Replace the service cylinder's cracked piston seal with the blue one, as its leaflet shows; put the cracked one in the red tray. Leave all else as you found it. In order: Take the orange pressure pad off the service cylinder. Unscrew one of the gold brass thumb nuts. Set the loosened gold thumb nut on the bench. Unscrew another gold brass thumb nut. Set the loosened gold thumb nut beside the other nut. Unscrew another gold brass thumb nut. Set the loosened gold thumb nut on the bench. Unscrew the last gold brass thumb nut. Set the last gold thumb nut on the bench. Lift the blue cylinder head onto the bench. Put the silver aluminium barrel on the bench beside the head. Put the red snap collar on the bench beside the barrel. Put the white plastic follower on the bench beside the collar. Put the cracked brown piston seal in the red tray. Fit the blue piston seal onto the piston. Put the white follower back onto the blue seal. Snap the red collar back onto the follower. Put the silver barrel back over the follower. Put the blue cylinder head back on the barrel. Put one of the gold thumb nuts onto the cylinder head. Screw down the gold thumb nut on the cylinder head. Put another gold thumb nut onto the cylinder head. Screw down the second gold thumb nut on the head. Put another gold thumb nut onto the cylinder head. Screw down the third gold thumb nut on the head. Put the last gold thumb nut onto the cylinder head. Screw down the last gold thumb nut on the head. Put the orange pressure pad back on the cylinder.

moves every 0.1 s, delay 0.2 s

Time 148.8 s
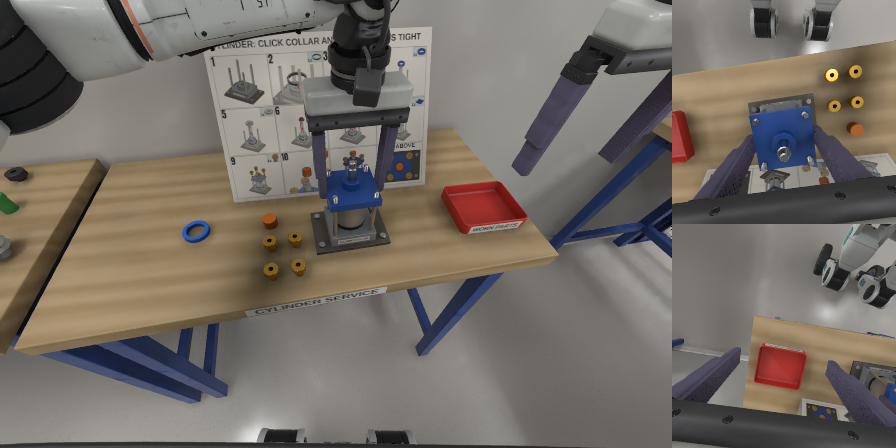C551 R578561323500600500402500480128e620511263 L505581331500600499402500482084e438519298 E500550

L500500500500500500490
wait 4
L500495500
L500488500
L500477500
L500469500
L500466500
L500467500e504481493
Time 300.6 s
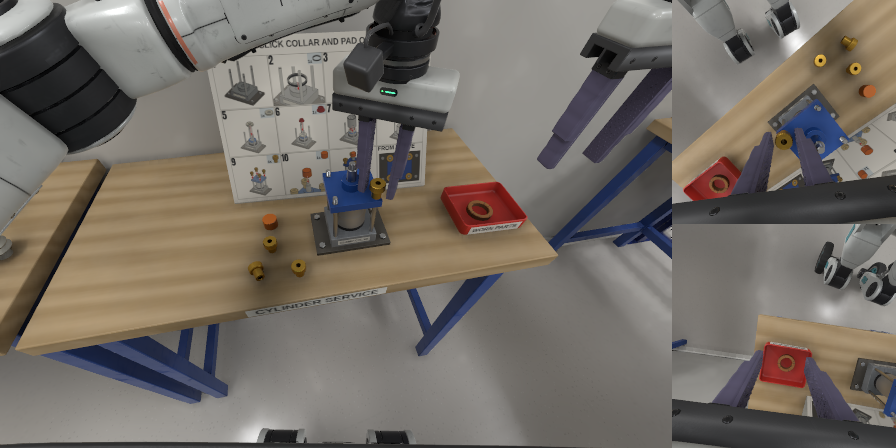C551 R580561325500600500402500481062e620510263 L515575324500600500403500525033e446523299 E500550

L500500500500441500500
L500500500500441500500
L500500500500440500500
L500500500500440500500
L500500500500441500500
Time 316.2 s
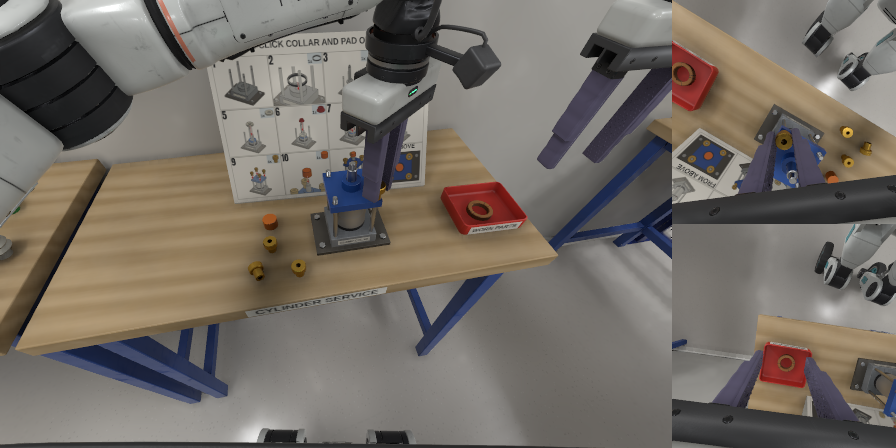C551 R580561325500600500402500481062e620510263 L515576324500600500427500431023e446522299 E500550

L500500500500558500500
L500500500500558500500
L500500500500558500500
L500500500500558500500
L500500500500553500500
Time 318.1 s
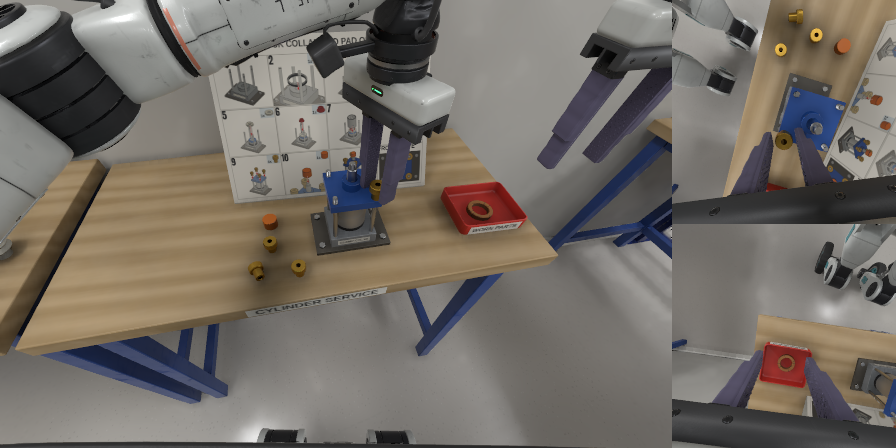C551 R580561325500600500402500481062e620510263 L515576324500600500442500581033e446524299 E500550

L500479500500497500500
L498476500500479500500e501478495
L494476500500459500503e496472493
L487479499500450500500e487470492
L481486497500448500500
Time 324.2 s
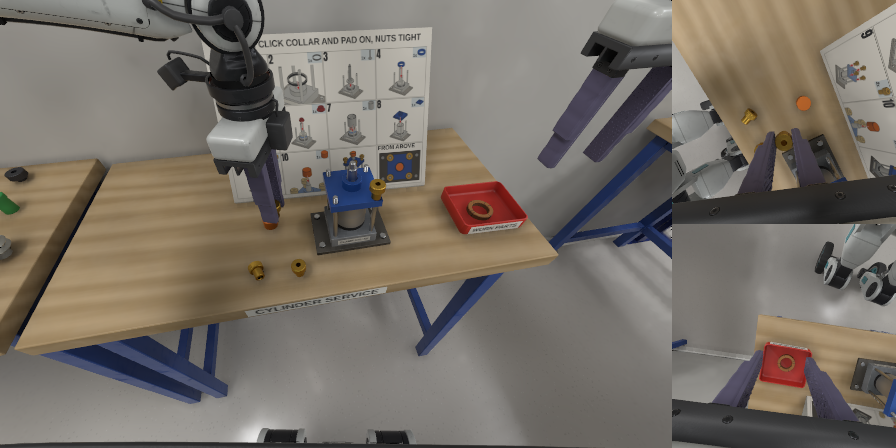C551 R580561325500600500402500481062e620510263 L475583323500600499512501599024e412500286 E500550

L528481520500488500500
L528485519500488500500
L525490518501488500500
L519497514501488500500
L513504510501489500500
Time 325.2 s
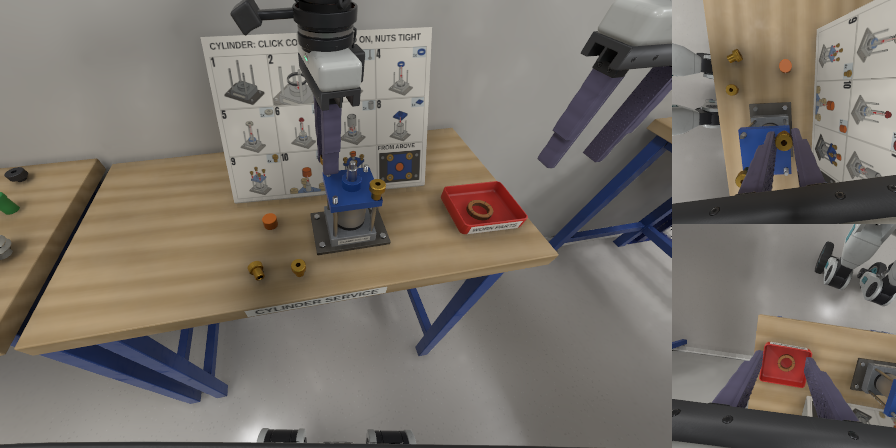C551 R580561325500600500402500481062e620510263 L495574338499600499470501595023e438500291 E500550

hold
hold
L500503500500524500500
L500503500500549500500
L500503500499559500500e496509504
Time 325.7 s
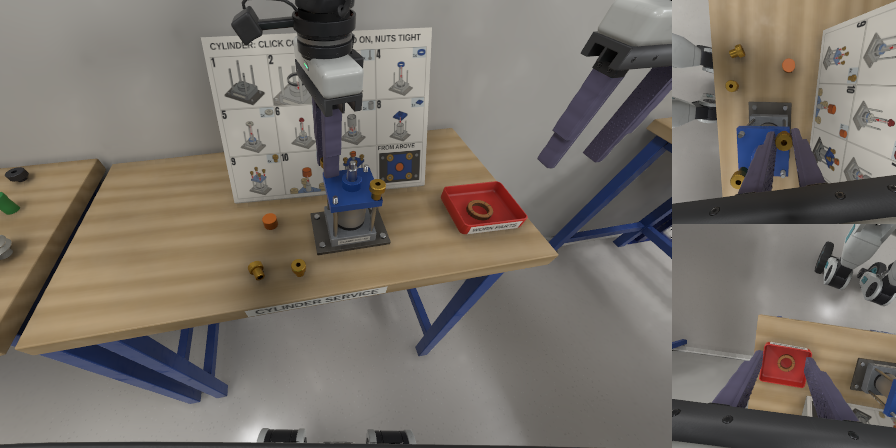C551 R580561325500600500402500481062e620510263 L495575338500600500465500594023e437500291 E500550

L500503500499560500500
L500503500500560500500
L500503500500561500500
L500503500499561500500
L500503500499561500500
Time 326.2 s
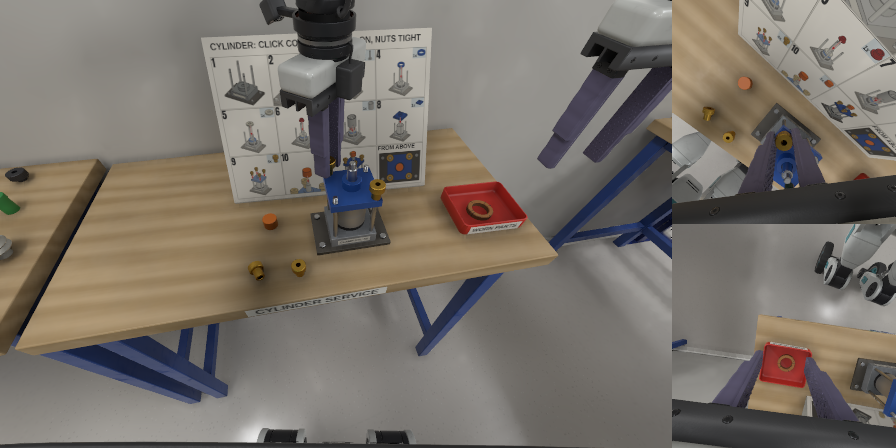C551 R580561325500600500402500481062e620510263 L495575338500600500561500579023e435504293 E500550

L500503500499561500500
L500503500500561500500
L500503500500560500500
L500503500499560500500e499506502
L500503500499561500500
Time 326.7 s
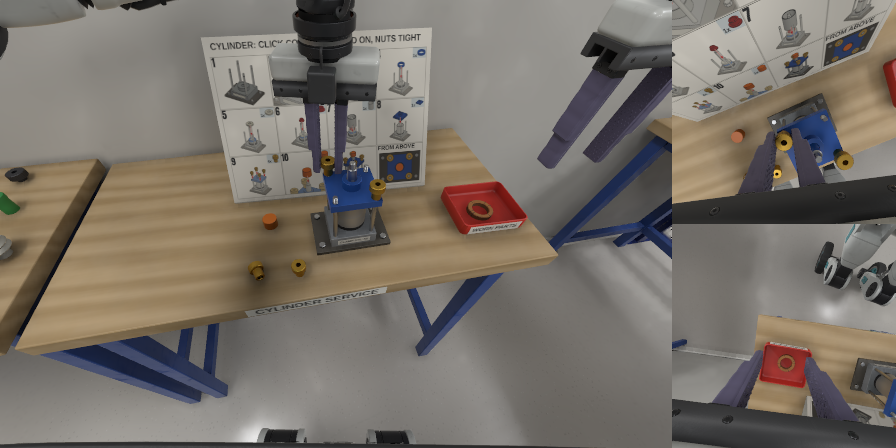C551 R580561325500600500402500481062e620510263 L495575338500600500598500479023e434509295 E500550

L500503500500561500500
L500503500499561500500
L499503500499561500500
L499503500500560500500
L500503500500560500500
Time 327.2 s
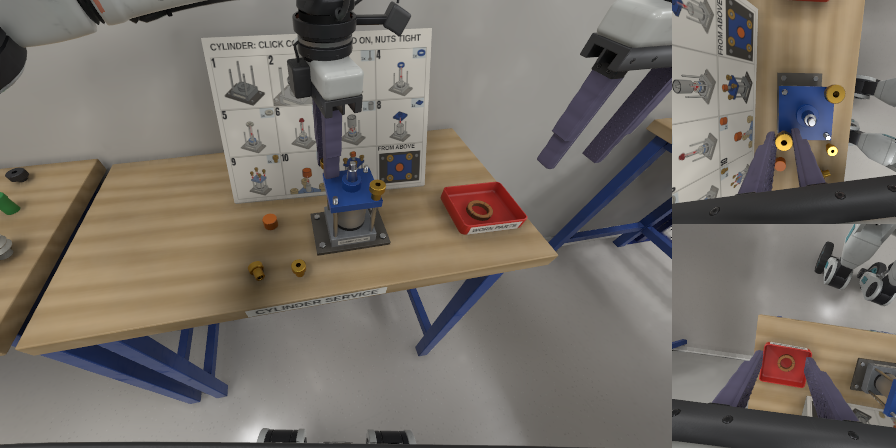C551 R580561325500600500402500481062e620510263 L496575338500600500524500403023e433513296 E500550

L500503500499561500500
L500503500499561500500
L499503500500561500500
L499503500500561500500
L500503500499560500500
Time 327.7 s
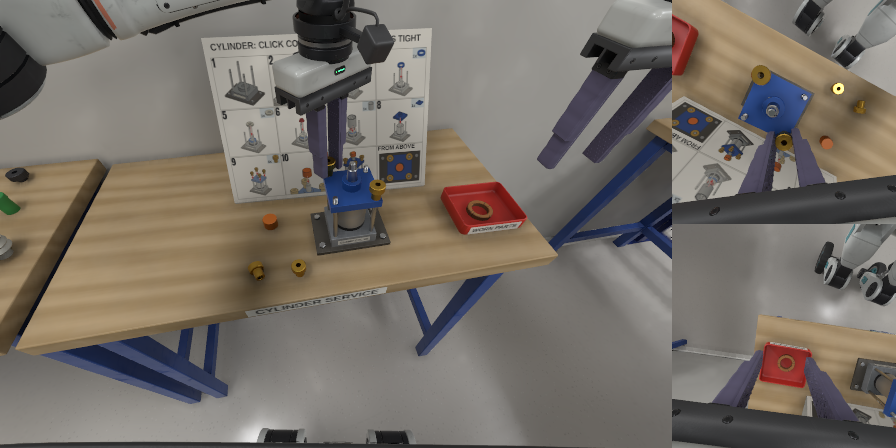C551 R580561325500600500402500481062e620510263 L496575338500600500423500436023e433517298 E500550

L500503500499560500500e500503500
L500502500500561500500
L500503500500557500510
L500503500500536500500
hold
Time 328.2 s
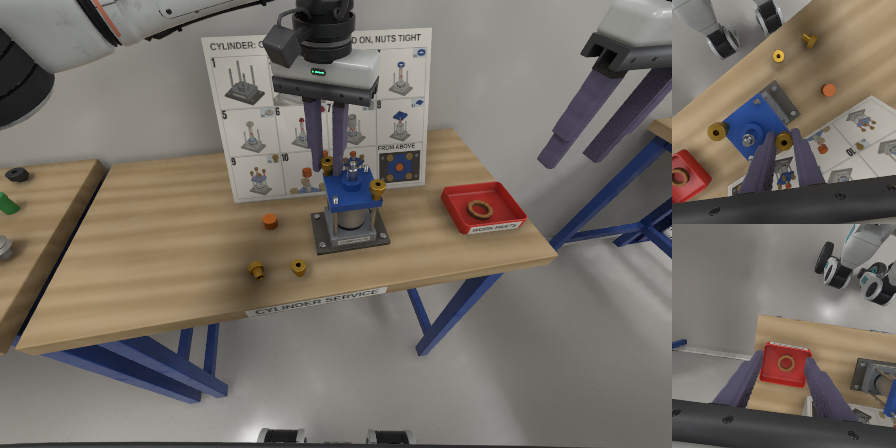C551 R580561325500600500402500481062e620510263 L495575338500600500409500542023e433518298 E500550

L500503500500503500500
hold
hold
L500496500500475500500
L500494500500450500500
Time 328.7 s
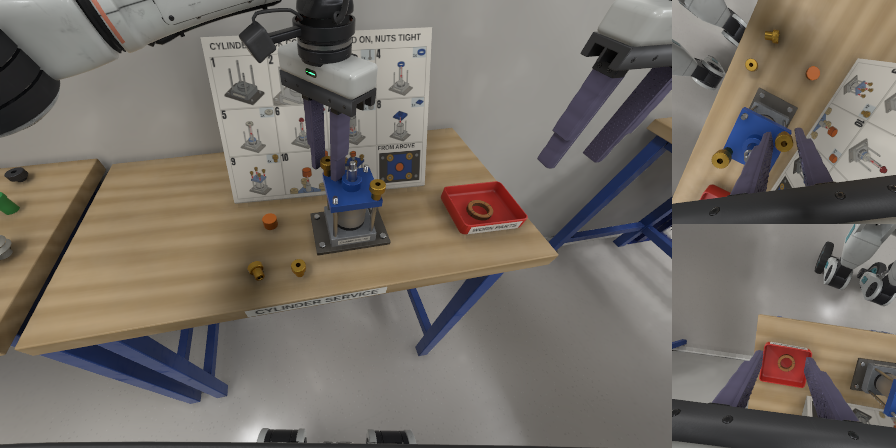C551 R580561325500600500402500481062e620510263 L495576337500600500427500568033e432520298 E500550

L500496500500441500500
L500499500500441500500
L500500500500441500500
L500500500500440500500e500493498
L500500500500440500500
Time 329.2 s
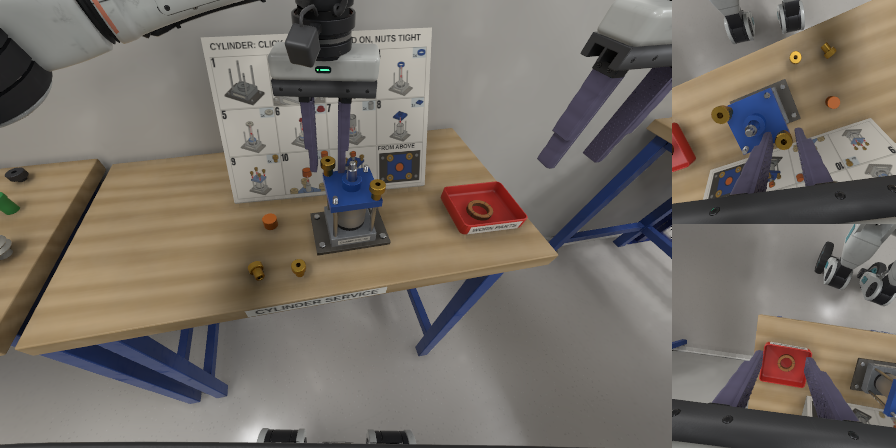C551 R580561325500600500402500481062e620510263 L495575338500600500400500494033e433518298 E500550

L500500500500441500500
L500500500500441500500
L500500500500440500500
L500500500500440500500
L500500500500441500500e500491497
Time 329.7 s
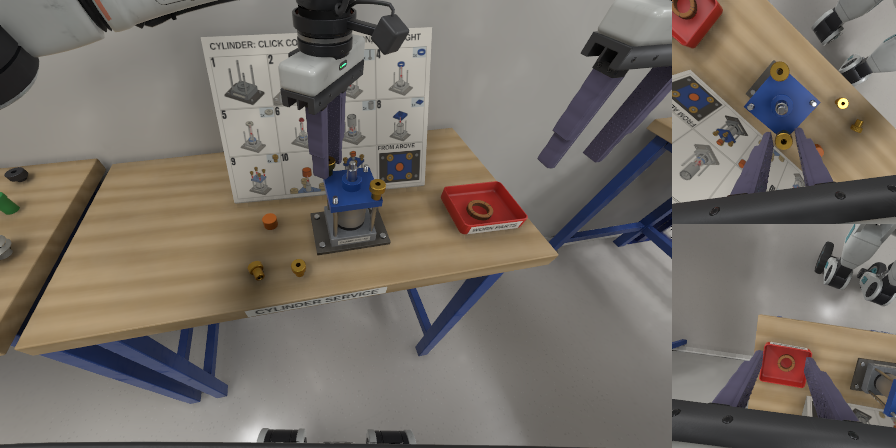C551 R580561325500600500402500481062e620510263 L495574338500600500462500408033e433514297 E500550

L500500500500441500500
L500500500500440500500
L500500500501440500500
L500500500501440500500
L500500500500441500500
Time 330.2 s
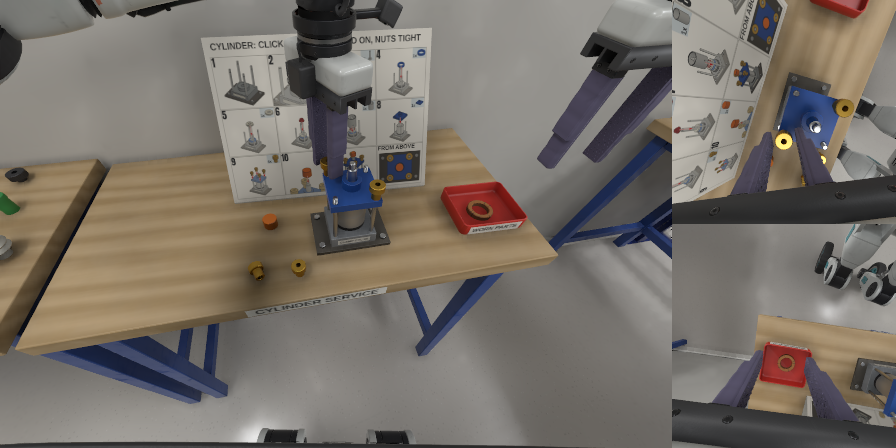C551 R580561325500600500402500481062e620510263 L495575338500600499567500425033e434511296 E500550

L500500500500441500500
L500499500500440500500e503489496
L500500500500440500500
L500500500500441500500
L500500500500445500467
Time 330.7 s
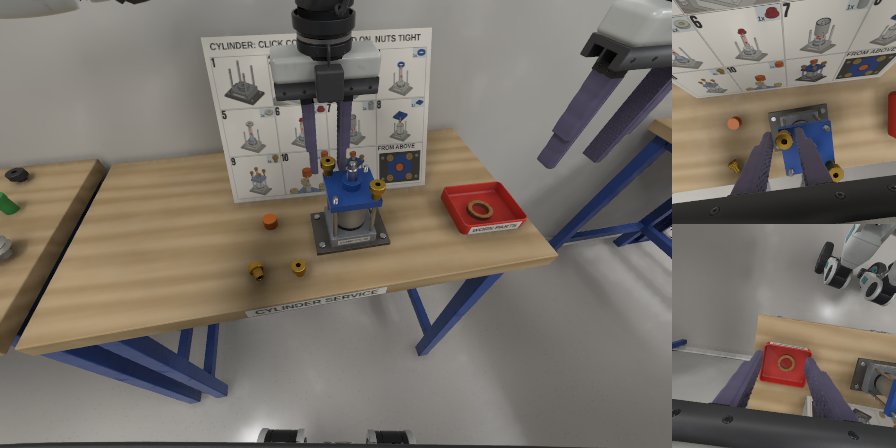C551 R580561325500600500402500481062e620510263 L495575338500600500596500528033e434507294 E500550

L500500500500465501500
hold
L500500500500498500500
hold
hold
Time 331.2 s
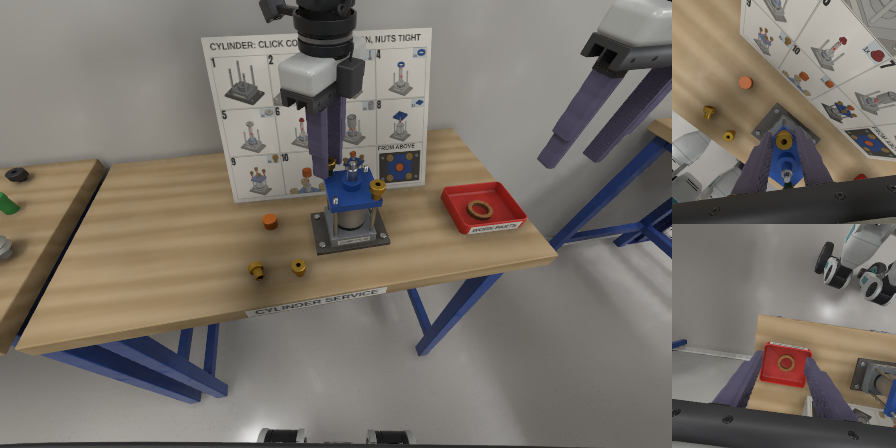C551 R580561325500600500402500481062e620510263 L495575338499600500551500586033e436503293 E500550

L500500500500504500500
L500500500500525500500
L500500500500548500500
L500500500500558499500
L500500500499559499500
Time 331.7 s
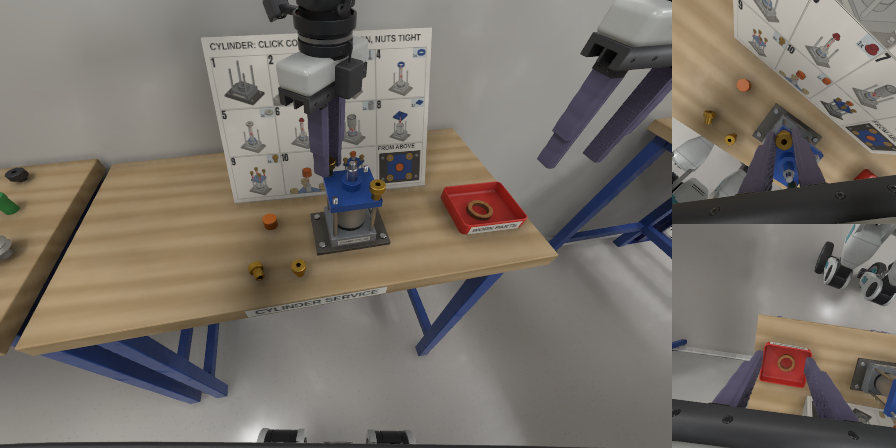C551 R580561325500600500402500481062e620510263 L495575338499600500563500577024e435504293 E500550

L500500500499559500500
L500500500500560500500
L500500500500560499500
L500500500500560500500e499504501
L500500500500559500500
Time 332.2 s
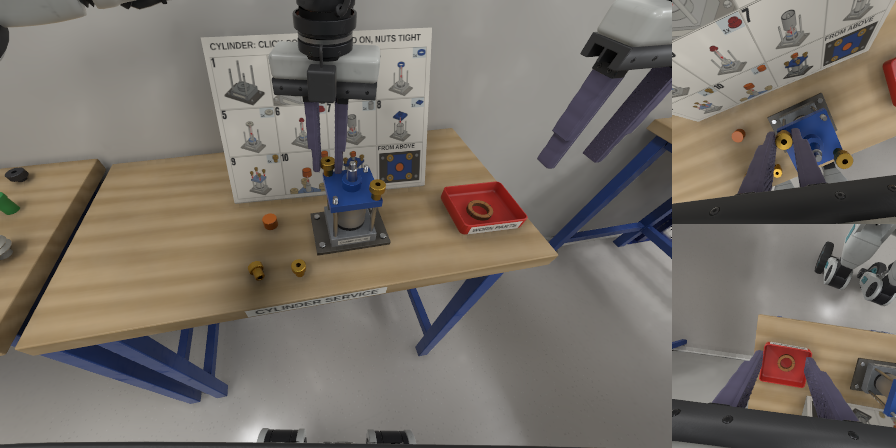C551 R580561325500600500402500481062e620510263 L495575338500600500598500478024e434509295 E500550

L500500500499559500500
L500500500499560500500
L500500500500560499500
L500500500499560499500
L500500500499560500500
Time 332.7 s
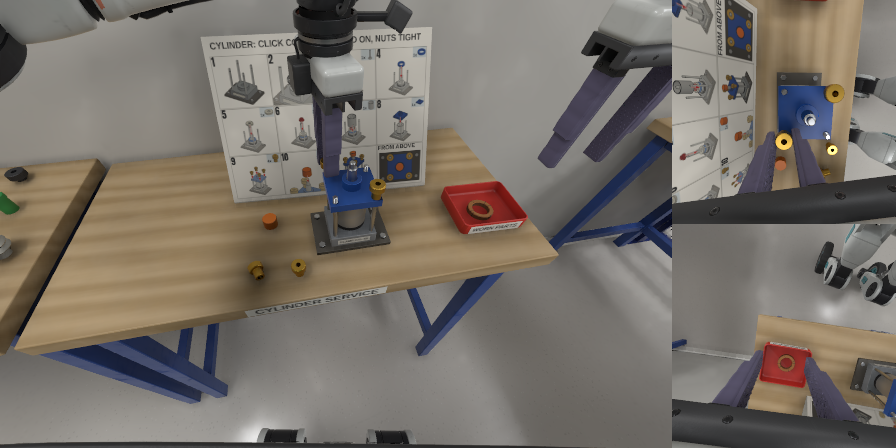C551 R580561325500600500402500481062e620510263 L495575338499600500523500403024e433513296 E500550

L500500500500559500500
L500500500500559500500
L500500500499560500500
L500500500500560500500e501502501
L500500500500559500500
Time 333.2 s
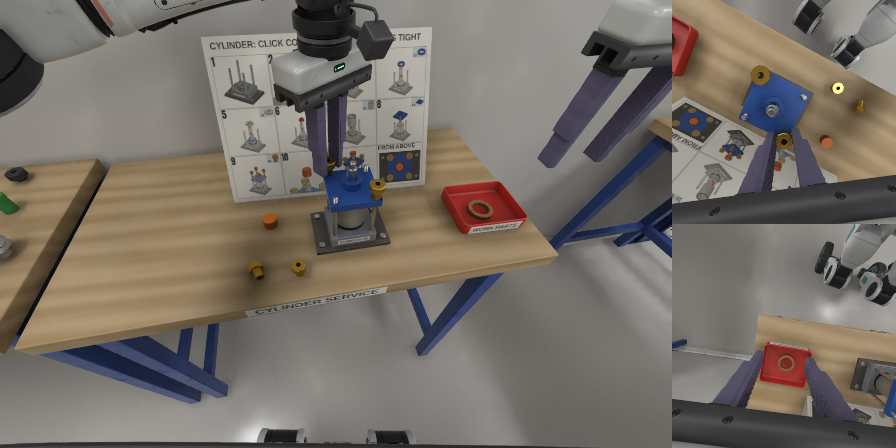C551 R580561325500600500402500481062e620510263 L495575338500600500422500437024e433516297 E500550

L500500500500559500500
L500500500500560500500
L500500500500556500510
L500500500500535500509
hold
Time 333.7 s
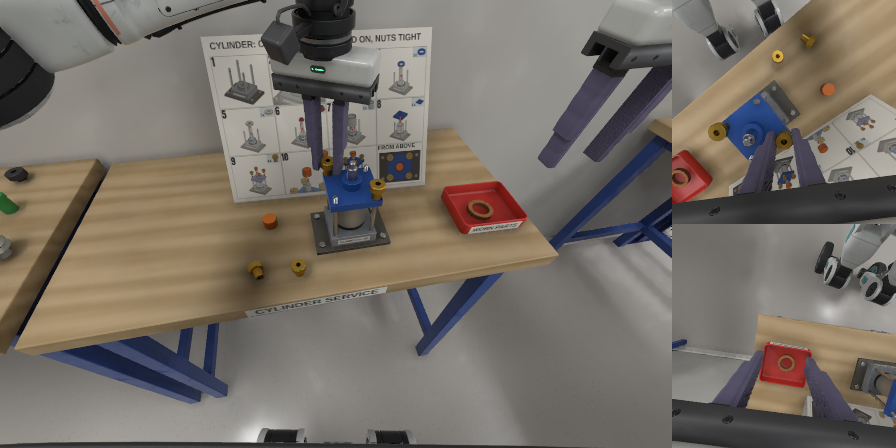C551 R580561325500600500402500481062e620510263 L495575338500600500410500543024e433519298 E500550

L500500500500502500500
hold
hold
hold
hold
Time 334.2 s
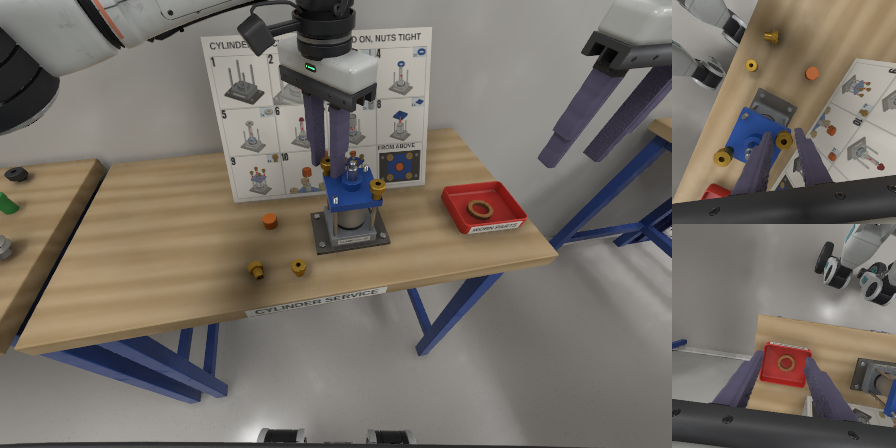C551 R580561325500600500402500481062e620510263 L495575338500600500427500569033e433519298 E500550

L500500500500475500500
L500500500500450500500
L500499500500441500500
L500500500500440500500e501493499
L500500500500440500500
L500500500500441500500
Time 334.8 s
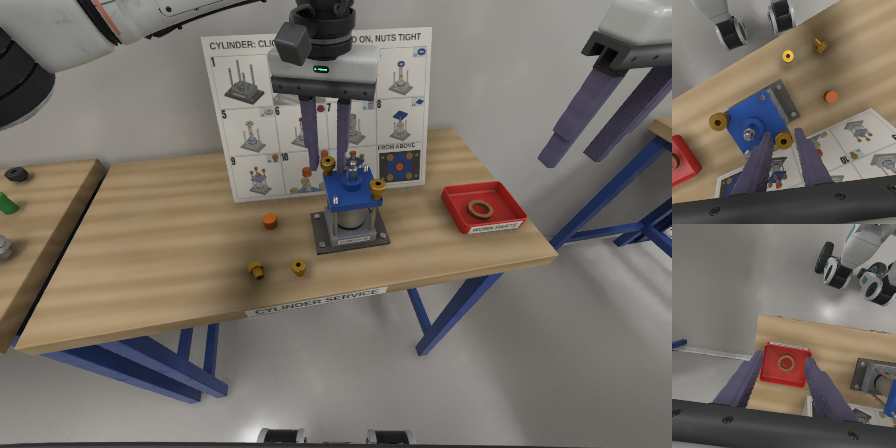C551 R580561325500600500402500481062e620510263 L495574338500600500400500505033e433518298 E500550

L500500500500441500500
L500500500500440500500
L500500500500440500500
L500500500500440500500e501492498
L500499500500441500500
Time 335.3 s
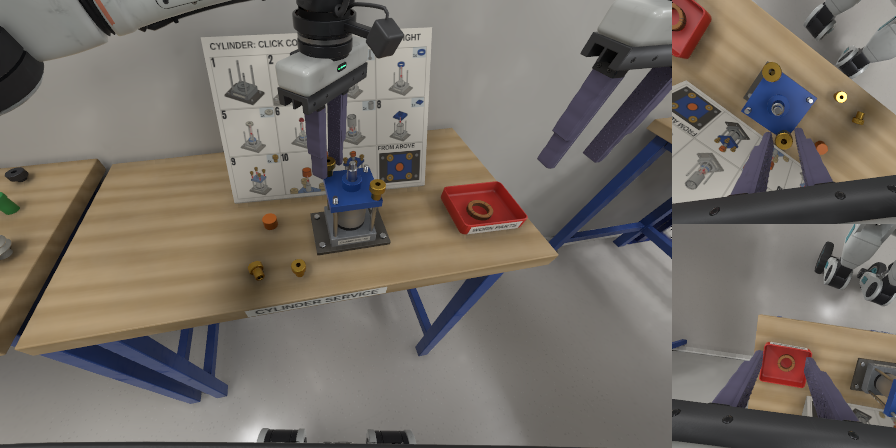C551 R580561325500600500402500481062e620510263 L495575338499600500452500412033e433516297 E500550

L501500500500441500500
L500500500501440500500
L500500500501440500500
L500500500500441500500
L500500500500441500500
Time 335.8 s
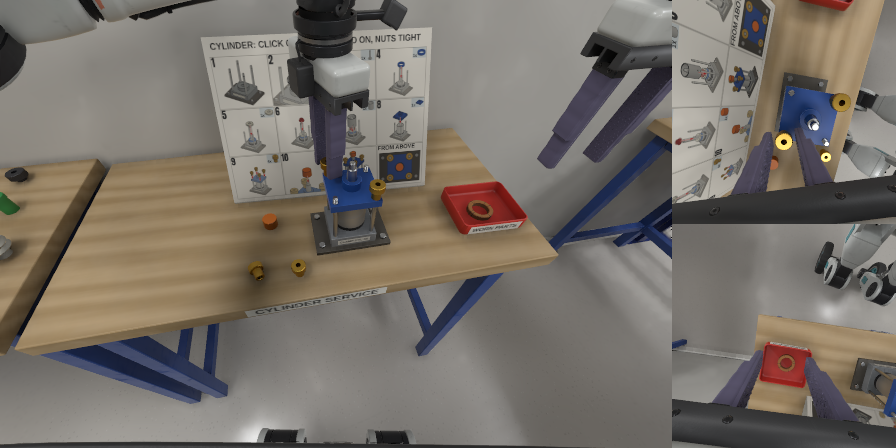C551 R580561325500600500402500481062e620510263 L495575338500600500558500419033e433512296 E500550

L500500500500440500500e502489496
L500500500500440500500
L500499500500441500500
L500500500500441500500
L500500500500440501500
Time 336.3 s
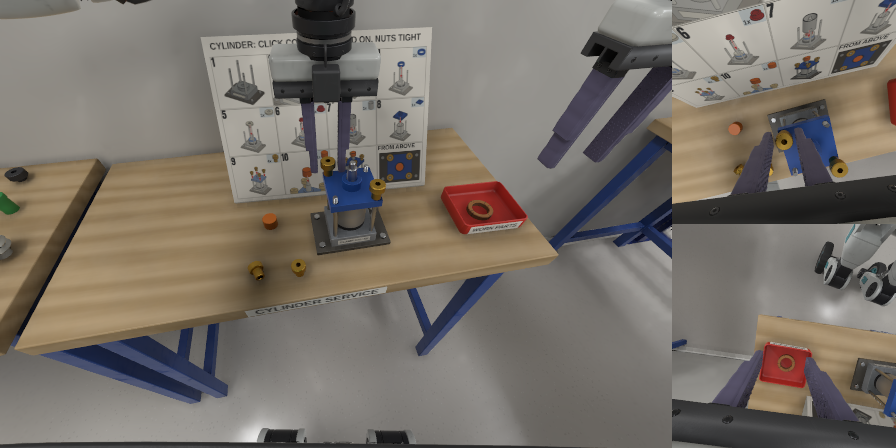C551 R580561325500600500402500481062e620510263 L495575338500600500599500517033e434508295 E500550

L500500499500444501467
L500499500500465500500
L500500500
hold
hold
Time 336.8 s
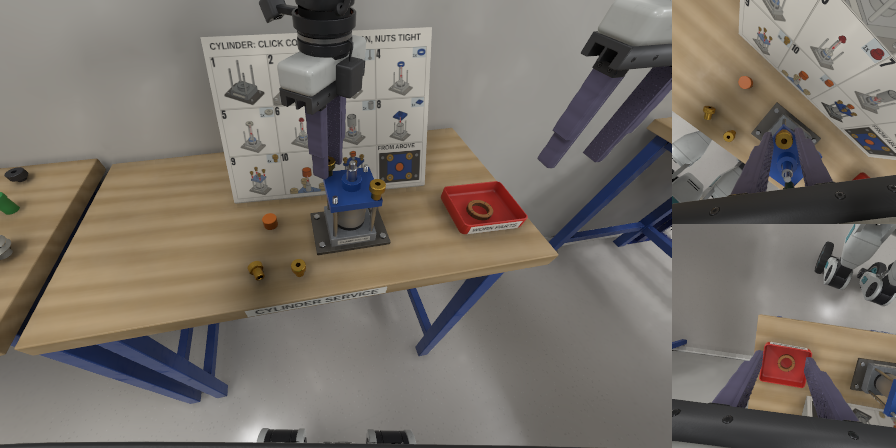C551 R580561325500600500402500481062e620510263 L495574338500600500551500586024e435504293 E500550

hold
L500501500500504500500
L500501500500525500500
L500501500500547500500
L500501500500557500500
L500501500500560500500
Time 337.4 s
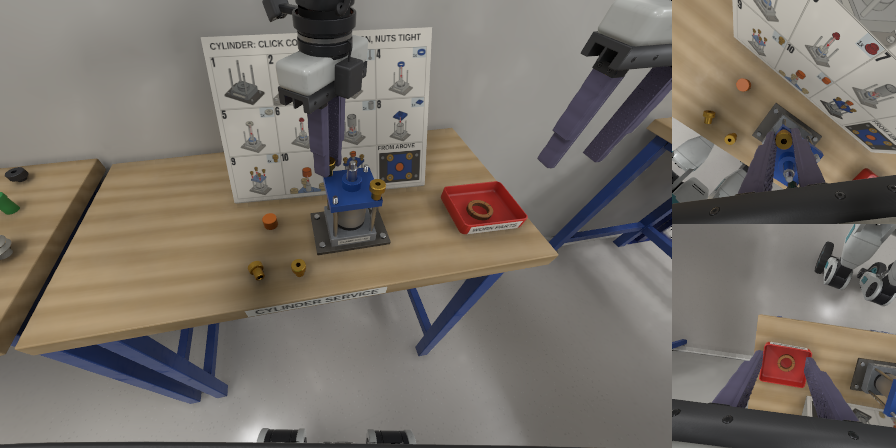C551 R580561325500600500402500481062e620510263 L495574338500600500557500582023e435505293 E500550

L500501500500560500500
L500501500500560499500e498506503
L500501500500560499500
L500501500500560500500
L500500500499560500500
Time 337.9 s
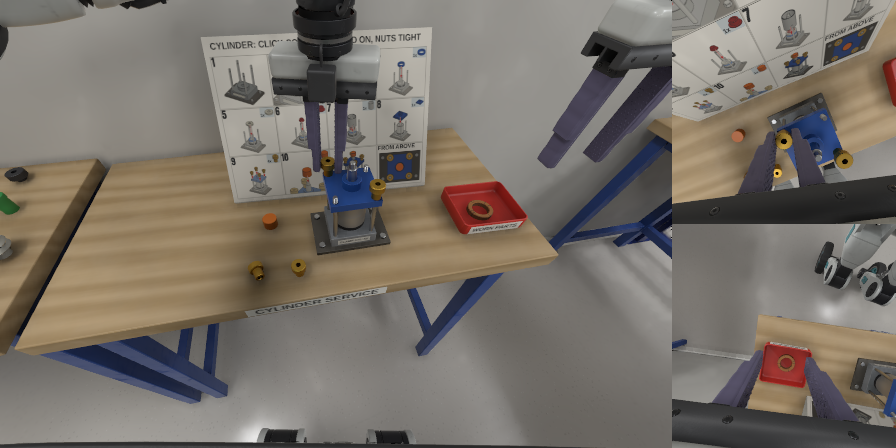C551 R580561325500600500402500481062e620510263 L495575338500600500598500478023e434509295 E500550

L500500500499559500500
L500501500500559500500
L500501500499560499500
L500501500499560500500
L500500500499560500500
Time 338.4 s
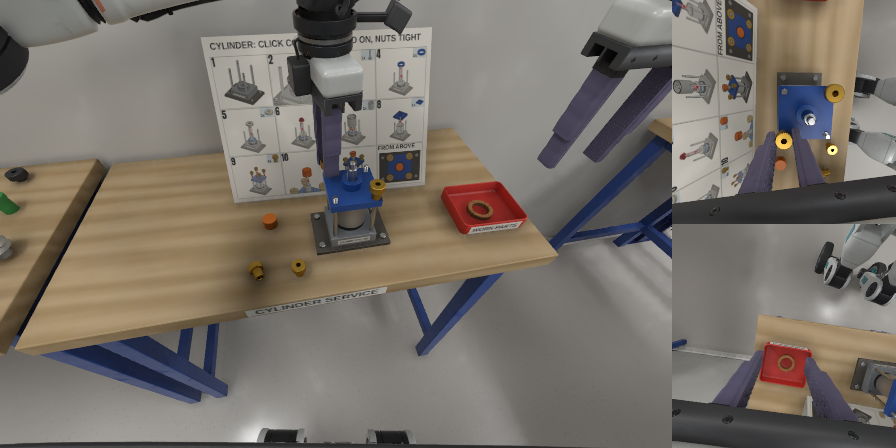C551 R580561325500600500402500481062e620510263 L495575338499600500523500403023e433513296 E500550

L500500500499560500500e499503500
L500500500499559500500
L500501500499559500500
L500501500500560500500
L500501500500560500500
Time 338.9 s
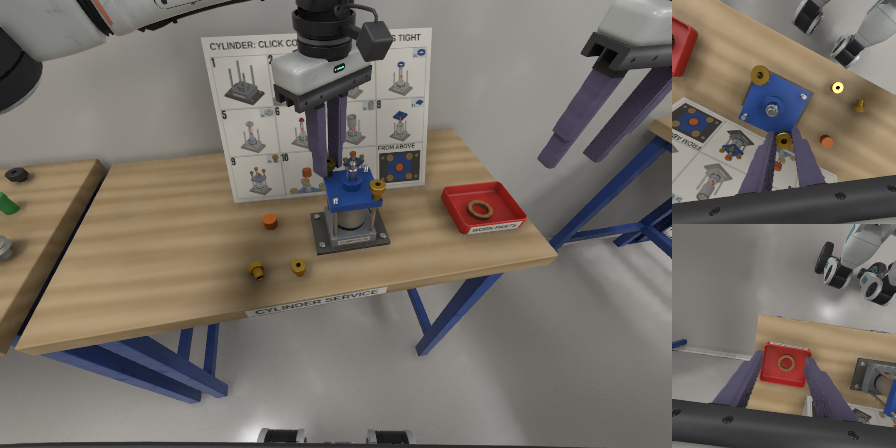C551 R580561325500600500402500481062e620510263 L495575338500600500422500437023e433516297 E500550

L500501500500559500500
L500500500500559500500
L500500500500556500510
L500500500500535500500
L500501500500513500500
